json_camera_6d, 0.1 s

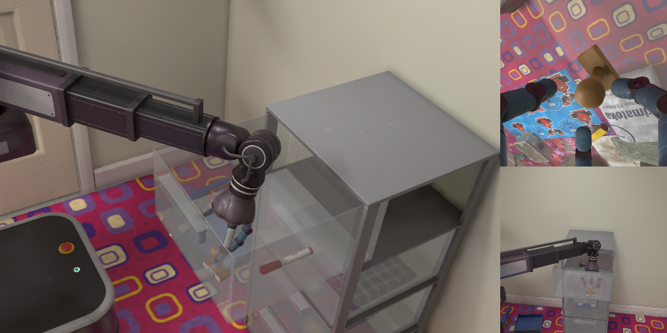R -69 171 1270, -35 82 46, 84 50 -24, 60, tips 0 -37 146, 33 19 146, -33 19 146. Camera 1031, 7 -76 -64
{"arm": {"position": [-0.069, 0.171, 1.270], "rotation": [0.418, -0.298, 0.858, 0.836, 0.495, -0.235], "gripper": 0.060, "thumb": [0.000, -0.037, 0.146], "index": [0.033, 0.019, 0.146], "middle": [-0.033, 0.019, 0.146]}}

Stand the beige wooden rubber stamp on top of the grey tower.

{"arm": {"position": [-0.070, 0.180, 1.278], "rotation": [0.417, -0.297, 0.859, 0.836, 0.496, -0.235], "gripper": 0.060, "thumb": [0.000, -0.037, 0.146], "index": [0.033, 0.019, 0.146], "middle": [-0.033, 0.019, 0.146]}}
